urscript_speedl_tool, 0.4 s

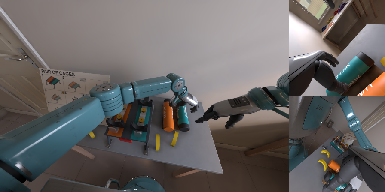R 259 335 175, 0 100 0, -98 0 20, 63, tips 15 -6 125, 15 100 126, 6 44 74. L 235 459 329, 2 99 13, -99 0 14, 67, tips 15 -6 124, 23 -88 126, 6 -88 125. Base. Head 8 47. Camera 1328, 0 73 69, 100 0 0

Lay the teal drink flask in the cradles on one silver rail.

speedl(in_tool([0.000, 0.000, 0.000, 0.00, 0.00, 0.00]), a=5) # right
rq_move(88) # right
set_thumb([0.000, 0.000, 0.000]) # right
set_index([0.000, 0.000, 0.000]) # right
set_middle([0.000, 0.000, 0.000]) # right
speedl(in_tool([0.003, -0.001, 0.035, 0.00, 0.00, 0.00]), a=5) # left
rq_move(78) # left
set_thumb([0.000, 0.000, 0.000]) # left
set_index([0.000, 0.000, 0.000]) # left
set_middle([0.000, 0.000, 0.000]) # left
set_base([0.000, 0.000, 0.000])
set_head([0.00, 0.00])
